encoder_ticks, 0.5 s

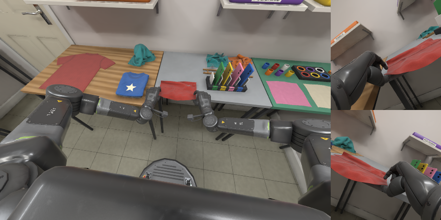R joints 66 39 -109 100 -41 -61 132, 555 -106 13, 68 27 -68, 71 0 71, 8, tips 16 31 123, 16 64 124, 6 44 70, -10 40 62, -21 39 56. L joints 71 36 -116 102 -33 -71 127, 555 116 14, 70 -14 -70, -71 0 -71, 6, tips 16 -32 123, 16 -63 124, 7 -44 69, -10 -40 62, -22 -39 56. Torso joints 261. Base. Head 8 54. Camera 97 10 556, 53 8 -85, 14 -99 -1
2801,2493,803,3187,1580,1349,3547,8,16,31,123,16,64,124,6,44,70,-10,40,62,-21,39,56,2856,2457,730,3204,1668,1239,3494,6,16,-32,123,16,-63,124,7,-44,69,-10,-40,62,-22,-39,56,261,0,0,2048,2139,2663

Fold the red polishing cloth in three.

2800,2495,804,3191,1581,1348,3544,1,16,37,122,16,58,123,7,43,71,-10,41,64,-21,40,58,2856,2458,731,3205,1667,1238,3494,9,14,-28,124,15,-65,125,7,-43,71,-10,-41,64,-22,-40,58,261,0,0,2048,2138,2662
